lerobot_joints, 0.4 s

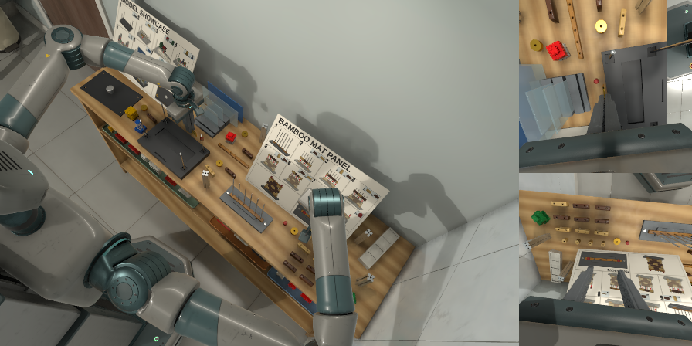R joints 125 87 -111 120 -93 90 -134, 485 -529 200, 27 -6 -96, 23 97 1, 55. L joints 93 19 -100 96 -88 81 -24, 605 36 69, 1 0 -100, -98 18 -1, 2. Torso joints 627. Base. Camera 73 -467 1141, 42 15 -89, 50 -86 9
{"right_j1.pos": 124.7, "right_j2.pos": 87.4, "right_j3.pos": -110.9, "right_j4.pos": 120.1, "right_j5.pos": -93.2, "right_j6.pos": 89.7, "right_j7.pos": -134.2, "right_grip.pos": 43, "left_j1.pos": 93.4, "left_j2.pos": 19.5, "left_j3.pos": -99.9, "left_j4.pos": 95.5, "left_j5.pos": -88.4, "left_j6.pos": 80.7, "left_j7.pos": -24.5, "left_grip.pos": 1, "t1.pos": 626.6, "forward.pos": 0.0, "left.pos": 0.0, "turn_left.pos": 0.0}

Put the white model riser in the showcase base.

{"right_j1.pos": 121.0, "right_j2.pos": 90.9, "right_j3.pos": -110.8, "right_j4.pos": 104.8, "right_j5.pos": -98.1, "right_j6.pos": 82.4, "right_j7.pos": -149.3, "right_grip.pos": 43, "left_j1.pos": 94.6, "left_j2.pos": 26.2, "left_j3.pos": -101.2, "left_j4.pos": 117.5, "left_j5.pos": -90.5, "left_j6.pos": 80.0, "left_j7.pos": -9.2, "left_grip.pos": 0, "t1.pos": 630.3, "forward.pos": 0.0, "left.pos": 0.0, "turn_left.pos": 0.0}
